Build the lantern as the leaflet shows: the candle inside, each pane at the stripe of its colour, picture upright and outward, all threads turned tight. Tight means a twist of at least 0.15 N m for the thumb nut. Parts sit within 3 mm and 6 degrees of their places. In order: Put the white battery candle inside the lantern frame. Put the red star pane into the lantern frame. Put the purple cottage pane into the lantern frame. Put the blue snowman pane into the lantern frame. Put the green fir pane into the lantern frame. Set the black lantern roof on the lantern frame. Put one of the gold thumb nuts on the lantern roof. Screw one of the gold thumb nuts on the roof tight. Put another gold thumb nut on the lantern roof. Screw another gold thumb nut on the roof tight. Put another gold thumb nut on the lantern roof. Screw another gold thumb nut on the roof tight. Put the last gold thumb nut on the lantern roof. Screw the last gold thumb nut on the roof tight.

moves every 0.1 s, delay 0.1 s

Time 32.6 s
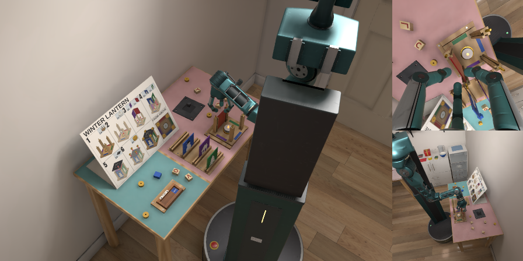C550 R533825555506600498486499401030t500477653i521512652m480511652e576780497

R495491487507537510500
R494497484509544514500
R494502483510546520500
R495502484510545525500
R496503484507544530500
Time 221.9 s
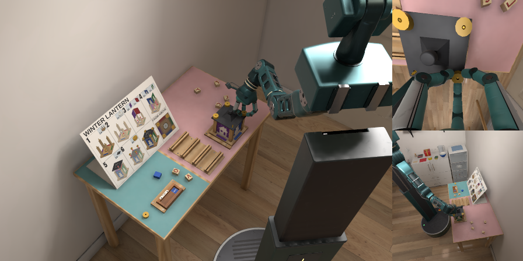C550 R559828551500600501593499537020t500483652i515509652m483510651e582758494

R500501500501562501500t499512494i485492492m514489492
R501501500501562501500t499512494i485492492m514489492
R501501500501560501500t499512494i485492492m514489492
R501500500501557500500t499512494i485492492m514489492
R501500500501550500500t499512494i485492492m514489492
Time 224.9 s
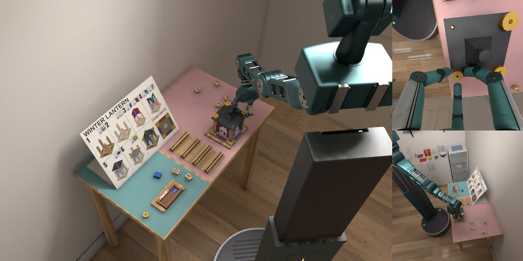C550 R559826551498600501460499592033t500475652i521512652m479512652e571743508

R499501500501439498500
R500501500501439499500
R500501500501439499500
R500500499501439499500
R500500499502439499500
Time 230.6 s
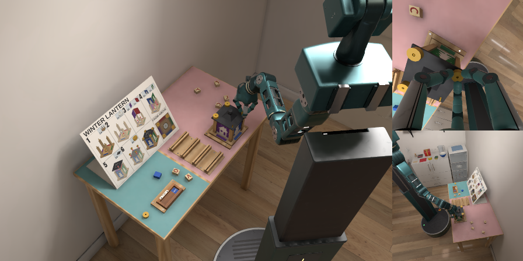C550 R559828551499600501574501432019t500482651i515509651m485509651e584769474

R499500500501515500500
hold
R500501500500500499500t500515493i480488487m519490489
Rt500510496i485491492m513493493
Rt500508497i489493494m510495495
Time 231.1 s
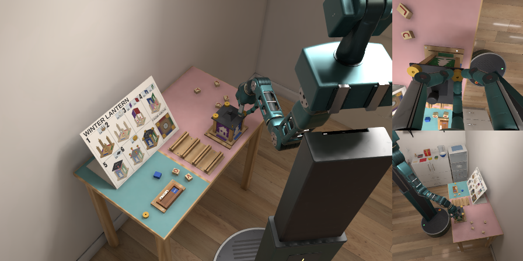C550 R559828551499600502549502413019t500482651i515509652m485509651e583770470

R500500500500498499500t500503498i496497498m504498498
R500499500500495499500t500500499i500500499m499500500
R500499500500486500500t500499500i501500500
R500498500500476500500t500499500i501501500m499501500
R501497500500461499500t500498500i501501500m498501500
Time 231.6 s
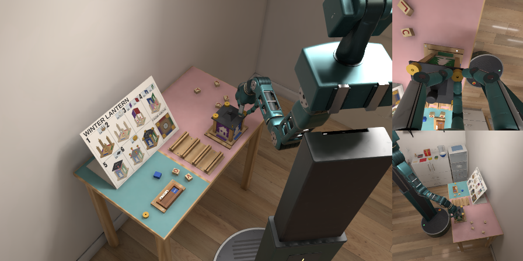C550 R559828551500600501556501417023t500480651i517510652m483510651e583770471

R501497500500448499500
R500498501500441500500i501501500
R500499502500439500500t500499500i503502500m498501500
R500500501500439499500t500498501m498501501
R500500500500439499500m497501501
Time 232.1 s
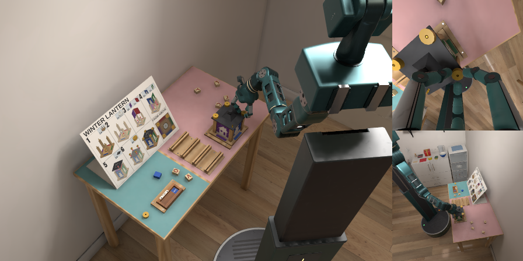C550 R559827551500600502600500490027t500478651i519511652m482511651e585766483

R499499500499439499500t500498501
R500499501499439499500
R500499501499439499500
R500500500500439499500
R499499500500439499500
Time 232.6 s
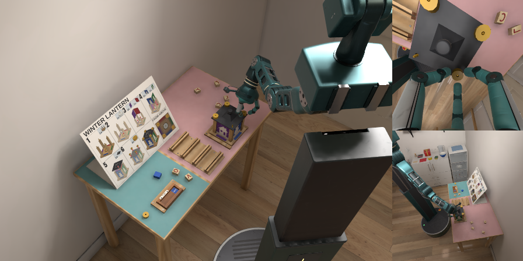C550 R559827551500600502564499576031t500476652i521512652m479512652e580752502

R499499499500439498500
R499499500500439498500
R500500499500439499500
R500500500501439499500
R500500500501440499500
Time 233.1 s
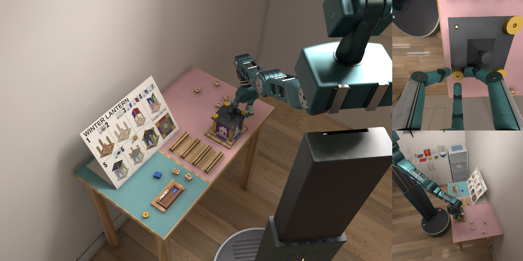C550 R559827551499600501453498588032t500476652i521512652m479512652e569743508

R499500500501440498500
R500500500501439498500
R500501499501439499500
R500501499501439499500
R500501499501439499500
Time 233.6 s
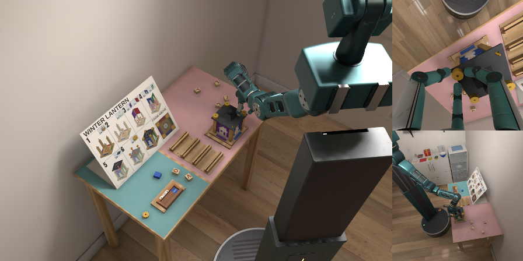C550 R559826551499600500400499502032t500476652i521512652m479512652e568757492

R501501500501439499500
R500502500501439500500
R500502500501439500500
R500502500501441500500
R500502500501444501500
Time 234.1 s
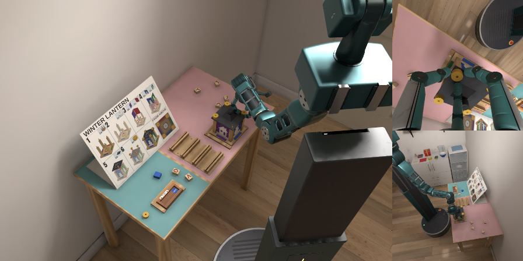C550 R559827551500600500451500413032t500476652i521512652m479512652e576768475

R500502501502460501500
R500501501502481501500
hold
hold
R500500499499502501500t500501500m501500500
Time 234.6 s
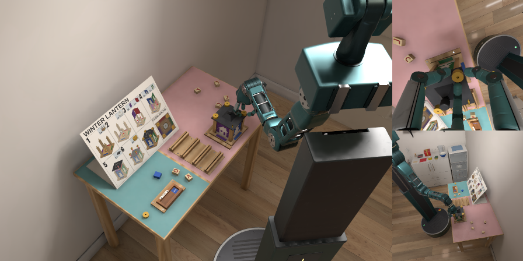C550 R559828551500600502506502400032t500476652i521512652m479512652e581770470

R501500499499503501500t500505500i497498500m504498500
R501500500500504500500
R500500500500506500500t500504500m504498500
R499500500500510500500t500503499i498499499m503498499
R500500500500516500500t500510495i489494494m512493493
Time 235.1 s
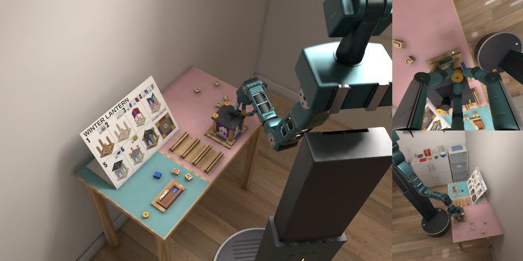C550 R559828551499600501500501400025t500480653i518511652m482510652e580770470

R500500500499525500500t500511495i487493494m513492493
R500500499499535500500t500508496i492495496m509495495
R500499500499546501500t500510495i490494495m512493494
R500500500500554500500t500513494i487492493m514492492
R500500500500558500500t500515493i484491491m517490490
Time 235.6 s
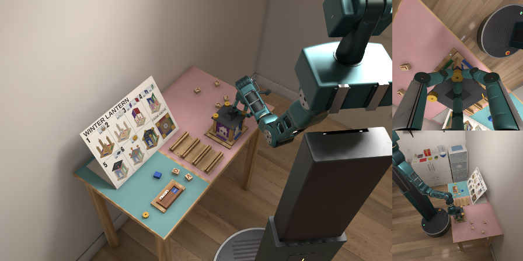C550 R559828551499600501460500409020t500481652i516509651m484509651e577768474

R499499500500559500500t500517491i481489488m521488487
R499499500499558501500t500519490i479488486m523486485
R500499500499558501500t500520489i478487485m524486484
R500499500499558500500t500520490i478487486m523486485
R500499500499559500500
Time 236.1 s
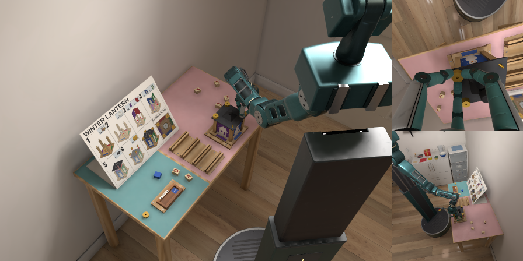C550 R559828551499600501400499496019t500482651i515509650m485509651e569759490

R500499500499559501500
R500499500499559501500
R500499500499558501500
R500499500499558501500t500519490i479488487m523486485
R500500500499558501500
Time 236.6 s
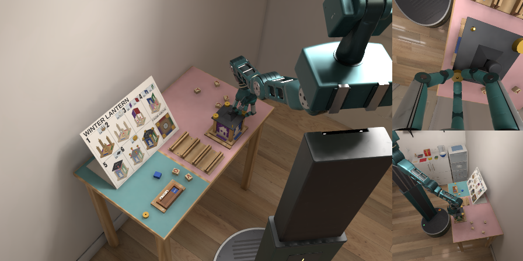C550 R559828551499600501446499584019t500482651i515509650m485509651e568742508

R500499500499559501500t500518491i480488488m522487486
R500500499500559501500
R500500499500558501500
R500500499500558501500t500517491i481489488m521487487
R500500499499558501500
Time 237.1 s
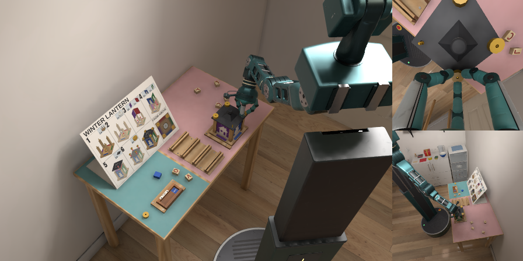C550 R559828551500600501545499589019t500482651i515509650m485509651e578749504

R500500499499558501500m520487487
R500500499500559501500m520487487
R500500499500559501500m520487488
R500500499500559501500m520487487
R500500499500558500500m520487487
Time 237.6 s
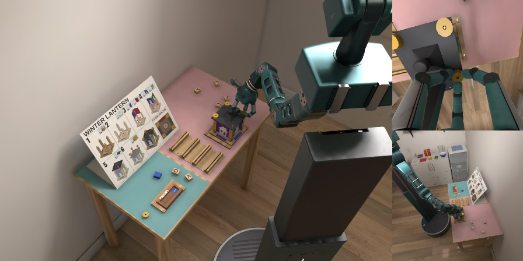C550 R559828551500600500600500507019t500482651i515509650m485509651e584763487

R500500499500558500500m520487487
R500500499500556500500m520487488
R500500499501553500500m519487488
R500500500501537500500
hold
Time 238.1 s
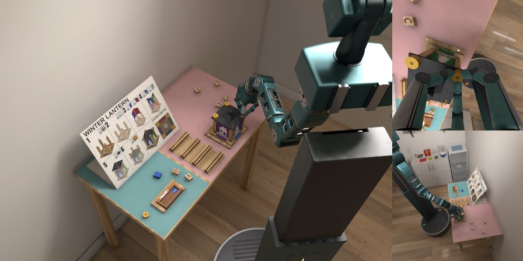C550 R559828551499600500560501420019t500482651i515509650m485509651e584770472

R500500500t500515493i483490490m518488489
R500500500500500499500t500511495i488493494m513491493
Rm512491493
Rt500511495m512491493
Rt500509496i490494494m510492494
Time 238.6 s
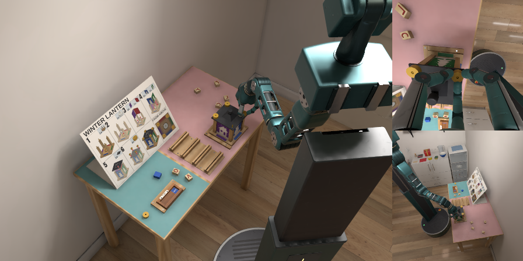C550 R559828551499600501548501412020t500482652i516509651m484509651e583770470

R500499500500499500500t500504498i496497498m504497498
R500499500500496500500t500499500i501500500m499500500
R500498500500487500500t500499500
R500497500500477499500t500498500i501501500m499501500
R500497500500463499500t500498500i501501500m498501500
R500498500500449499500t500498500i502501500
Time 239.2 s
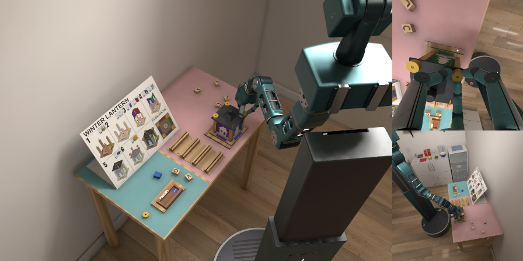C550 R559827551499600501562501422023t500480652i517510651m483510652e584770472

R500499500500441500500t500498500m498501500
R501499501500439500500
R501499501500439500500t500498500i501501500m498501500
R500500501500439500500i502501501
R500500500500439500500m498501501
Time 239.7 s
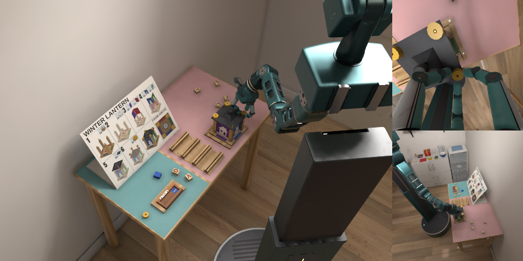C550 R559827551500600501600500509028t500477652i519511651m481511652e584764486

R500499500500439499500
R500499500500439499500
R499500500499439499500
R499500500499439499500
R499499500500439499500
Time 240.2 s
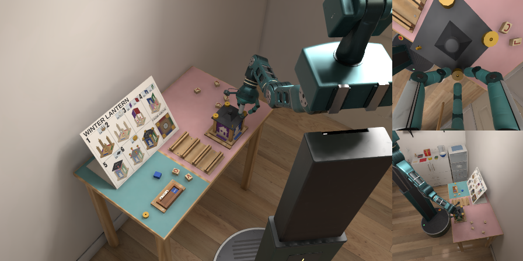C550 R559827551499600502540499592032t500476652i521512652m479512653e578749504

R500499499501439499500
R500499499501439499500
R500500500501439499500
R499500500501439499500
R500501500501439498500
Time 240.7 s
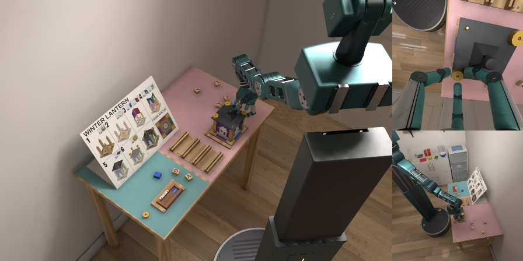C550 R559827551498600501438498578032t500476652i521512652m479512653e569745506

R500501500502439498500
R500500500502439499500
R500500499502439500500
R500500499501439499500
R501501500501439499500
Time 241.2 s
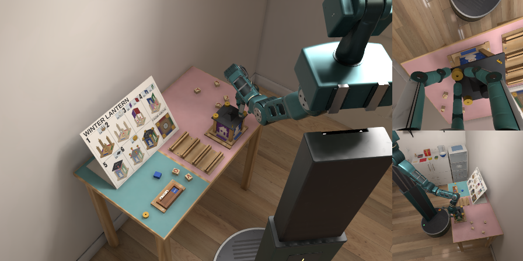C550 R559827551499600500401499483032t500476652i521512652m479512653e569760488

R500502500501439500500
R500503500501440500500
R500503500502441500500
R501502500502443501500
R501501500502458501500
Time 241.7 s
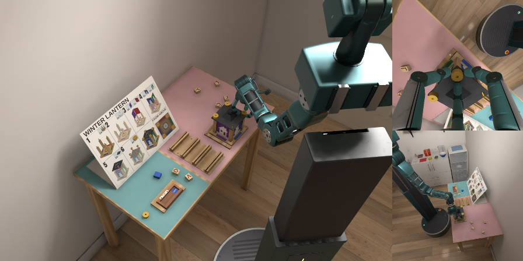C550 R559828551500600500467500405032t500476652i521512652m479512653e578769473

R500500501501479501500
hold
hold
hold
hold
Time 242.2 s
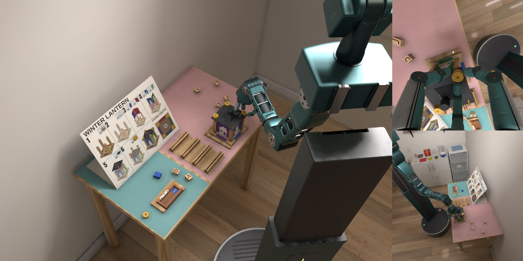C550 R559828551499600501505501400032t500476652i521512652m479512653e581770470

R501500499500502500500t500502500i498499500m503498500
R501500499500503500500t500504500i496498500m505497500
R500500500500504500500
R500500500500505500500t500502500i499499500m501500499
R500500500500509500500t500508497i490494495m511494494
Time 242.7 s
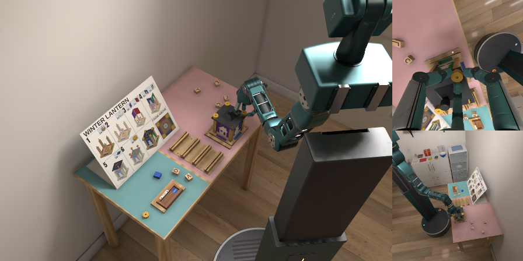C550 R559828551499600501501501400025t500479652i518510652m482510653e581770470

R500500500500515500500t500515493i481489489m520489488
R500500500500526500500t500510496i488493494m514492494
R500500500500536500500t500511495i487492493m515491493
R500500500500546500500t500513494i485491492m517490491
R500500500499553500500t500515493i483490490m519489489
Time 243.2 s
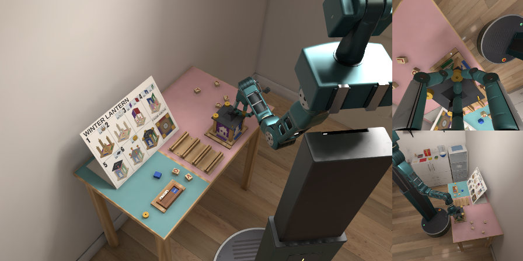C550 R559828551499600501473501404020t500481652i515509651m485509651e578769472

R500500500499557501500t500516492i482489489m520488487
R500500500499559501500t500517491i481489488m521487486
R500500500500559500500
R500500500499559500500t500516492m521488487
R501500500499558500500
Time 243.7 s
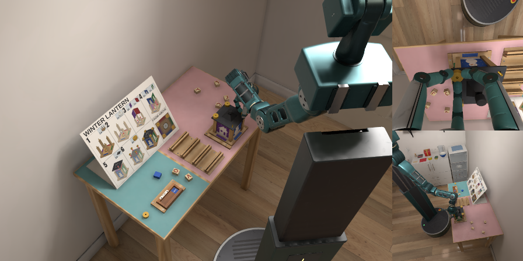C550 R559828551499600502403499477019t500481651i515509651m485509651e570761486

R501500500499558501500
R501500500499559501500m521487486
R501500500499559501500
R501499500499558501500
R501499499499558501500
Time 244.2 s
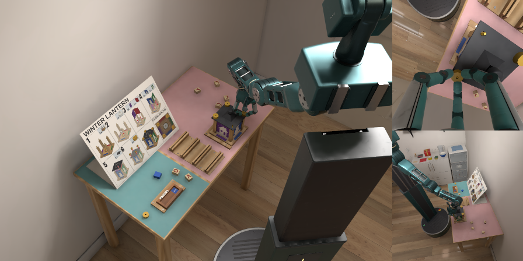C550 R559828551499600502430498571019t500481651i515509651m485509651e567745505

R501500499499559501500
R501500499499559501500
R501500499500558501500
R501500499500558501500
R501500499500559501500
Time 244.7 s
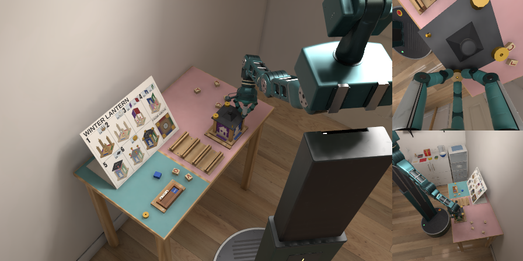C550 R559828551500600501525499597019t500481651i515509651m485509651e576745508

R500501499501559502500
R500501499501559501500
R500500499501558501500
R500500499501558501500t500517491i480488487m521487486
R500500499501559501500m521487486
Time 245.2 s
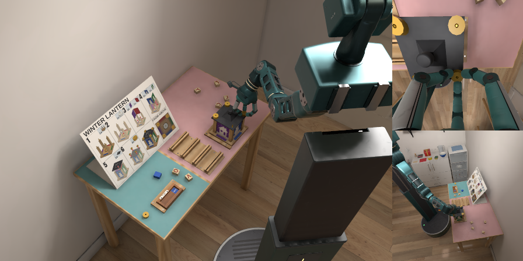C550 R559828551500600500596500528019t500481651i515509651m485509651e584761491

R500500499501559501500m521487486
R500500499501559500500i480488487m521487486
R500500499501557500500
R499500499502553500500i480487487m522486486
R499500500502537500500
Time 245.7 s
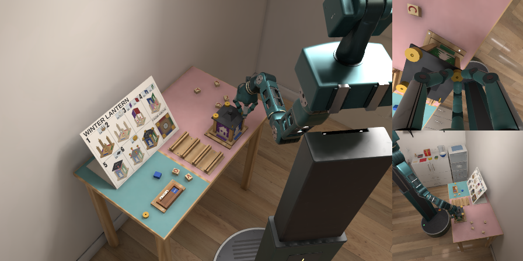C550 R559828551499600499574500432019t500481651i515509651m485509651e584769474

hold
hold
R500499500501500499500
Ri480487487m521486486
hold
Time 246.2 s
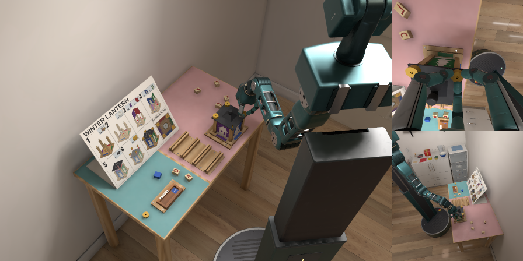C550 R559828551499600501548501412019t500481651i515509651m485509651e583770470

R500500500501500500500
hold
Rt500511495i488492493m513491492
R500499500500498500500t500502499i498499499m502498499
R500498500500492500500t500499500i501500500m499500500
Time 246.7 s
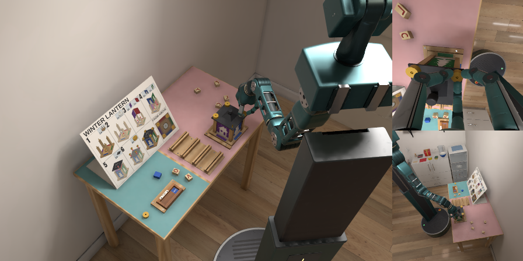C550 R559828551499600501548502412019t500481651i515509651m485509651e583771470

R499498500500482499500t500499500i501501500m499501500
R500497500500470499500t500498500i501501500m499501500
R500497500500455499500i501501500m498501500
R501498501501445500500t500498500
R500499501501440500500t500499500
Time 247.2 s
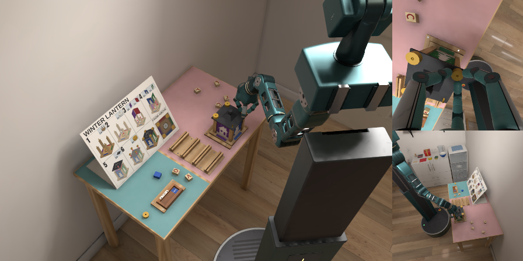C550 R559827550500600501579500439024t500478652i517510651m483510652e584769474

R500499501501439500500i501501500m498501500
R500499501500439499500t500499500i502501500m498501500
R500500501500439499500i503502501m497502501
R500500500500439498500t500498501
R500500500500439498500
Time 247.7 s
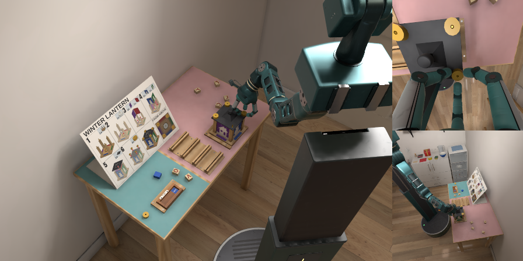C550 R559827551499600503596500529028t500477652i519511651m481511652e584760491

R500500500500439498500
R500500500500439498500
R499501500500440498500
R499501500500440498500
R500501500501439498500
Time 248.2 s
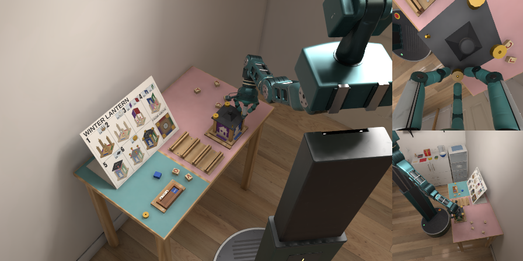C550 R559828551499600503509497600032t500475653i521512652m479512653e575746507

R500501499500448498500
R500501498500470498500
hold
hold
hold
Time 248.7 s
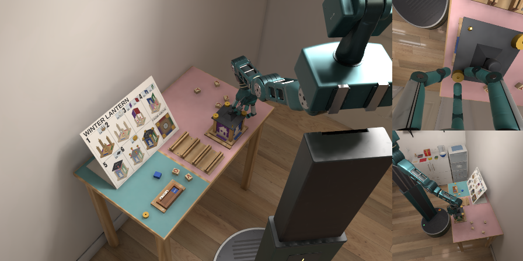C550 R559828550499600502443498582032t500475653i521512652m479512653e569745506

R500501501500500500500
Rt500502500i499499500m502499500
Rt500505500i496498500m505497500
R499500501500502500500t500505500
R500500501500503500500t500503499i497498499m503498499
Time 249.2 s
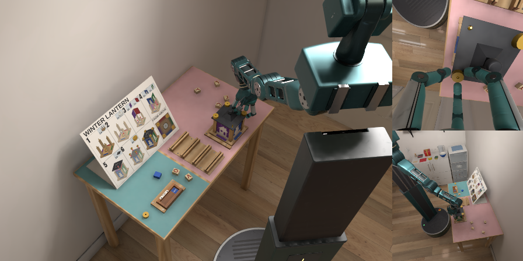C550 R559828551499600502443498582029t500477653i520512652m480511653e568744506

R500499501500504501500t500511495i486492493m514492493
R500500500500509501500i488493494m513493493
R500500500500514500500t500511495i488493494m513493493
R500499500500523500500t500512495i487492493m514492492
R500499500500533501500
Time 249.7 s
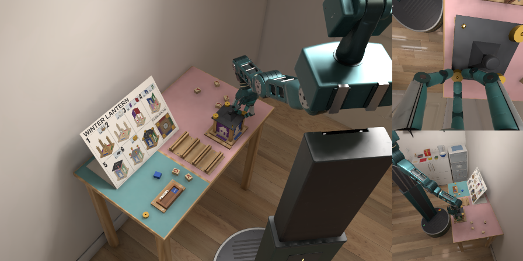C550 R559828551499600502454498589020t500481652i516509651m485509652e569742508

R500499500500544502500i486492493m515491492
R500500500500551502500
R500500500499555502500t500512494i486492492
R500500500499556502500t500513494i485491492m516490491
R500500500500556502500t500514494i484491491
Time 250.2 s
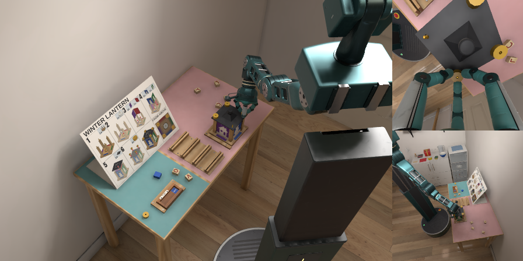C550 R559828551499600503529497596019t500481652i515509651m485509652e577747506

R500500499500556502500t500513494
R500500499500557502500i485491492m515491491
R500500499499557502500t500512494i486492492m515491492
R500500499499556502500
R500500499500556502500t500511495i487492493m514492493
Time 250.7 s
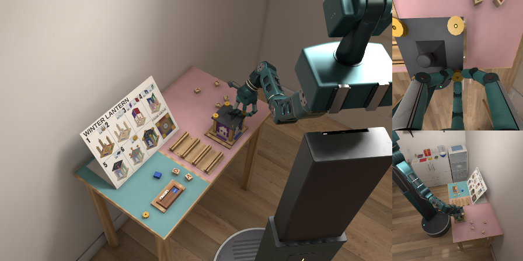C550 R559828551500600503596500527019t500482652i515509651m485509651e584762490

R500500499500556501500
R500500499500557501500m513492493
R500500499500556501500i487493493
R500500500500554501500
R499500501501538501500
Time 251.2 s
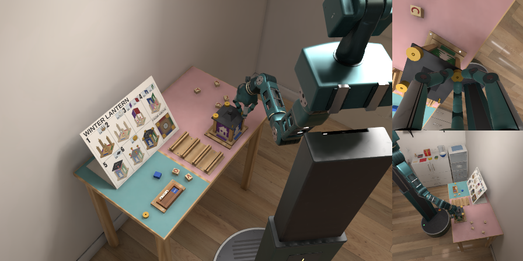C550 R559828551499600502575502434019t500481652i515509651m485509652e584770473

R499500501501518500500t500510496i488493494m512492494
hold
Rm512493494
Rt500509496i490494495m510493495
R500499500500499500500t500504498i495497498m505497498
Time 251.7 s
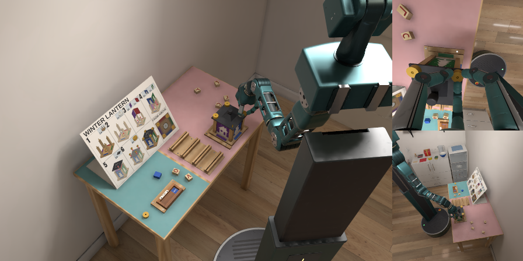C550 R559828551499600503548503413020t500481652i516509651m485509652e583771470

R500499500500497500500t500499500i501500500m500500501
R500499500500489500500t500499500m499500500
R500498500500479499500t500498500i501501500m499501500
R500499500500466499500t500498500i501501500m498501499
R500499500499454499500t500497499i502501499m497501499
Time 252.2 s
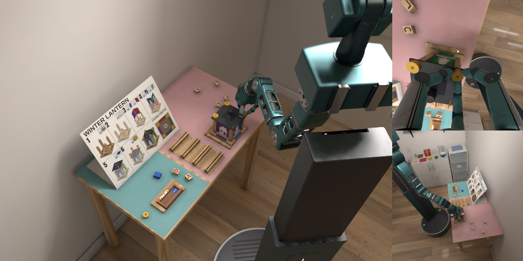C550 R559828551499600503558503418023t500480652i517510652m483510653e584770471

R500499501499448499500t500498500
R500500501499446499500
R500502501499446499500i501501500m498501500
R500502501499445500500t500499500i501501501m498501501
R500501501499445500500
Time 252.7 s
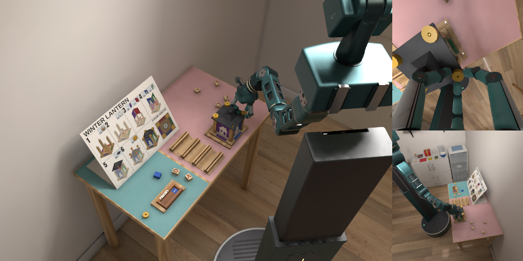C550 R559828551500600501600500497029t500477652i519511651m481511652e584764484

R500501501499446500500i501501501
R499501500499461500500
R499500500499482500500
hold
hold
